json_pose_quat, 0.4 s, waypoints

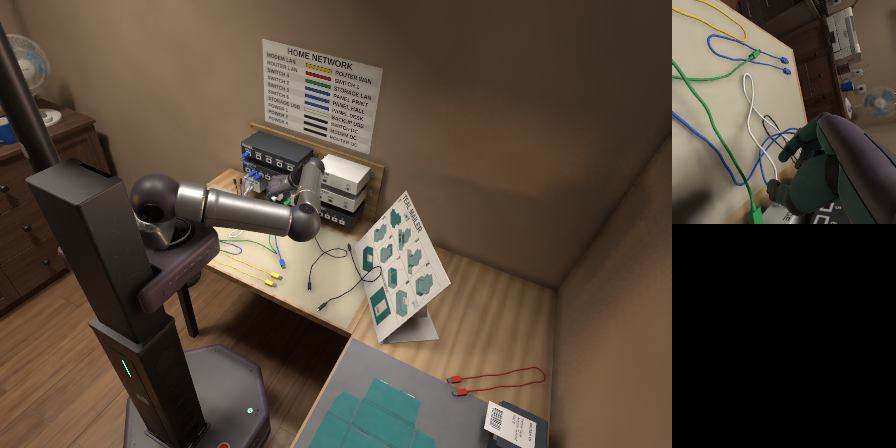R 563 5 114, 33 30 -89, -61 79 4, 13, tips 16 27 124, 15 66 125, 7 44 74, -10 40 66, -22 39 59. Base. Camera -411 -650 997, 71 29 -64, 45 -89 9
{"arm": {"position": [0.563, 0.005, 0.114], "rotation": [0.211, -0.309, 0.923, 0.090], "gripper": 0.013, "thumb": [0.016, 0.027, 0.124], "index": [0.015, 0.066, 0.125], "middle": [0.007, 0.044, 0.074], "ring": [-0.010, 0.040, 0.066], "little": [-0.022, 0.039, 0.059]}, "base": [0.000, 0.000, 0.000]}

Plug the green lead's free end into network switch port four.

{"arm": {"position": [0.537, 0.009, 0.125], "rotation": [0.138, -0.535, 0.827, 0.109], "gripper": 0.012, "index": [0.015, 0.067, 0.125], "middle": [0.006, 0.043, 0.074], "little": [-0.021, 0.039, 0.060]}}
